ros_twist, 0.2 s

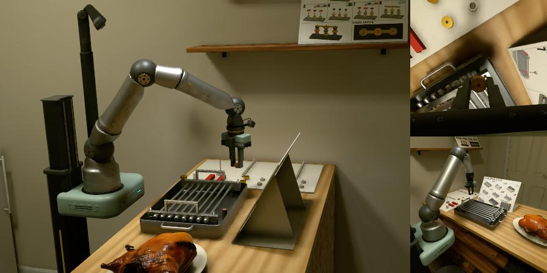R 557 131 133, 1 1 -100, 91 -42 0, 26. Base. Camera 1052 -1711 690, -31 92 -23, 95 31 -4

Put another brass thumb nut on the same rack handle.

twist: {linear: {x: 0.024, y: -0.070, z: 0.034}, angular: {x: -0.03, y: -0.02, z: 0.71}}
gripper: {position: 0.001}
cmd_vel: {linear: {x: 0.000, y: 0.000}, angular: {z: 0.00}}
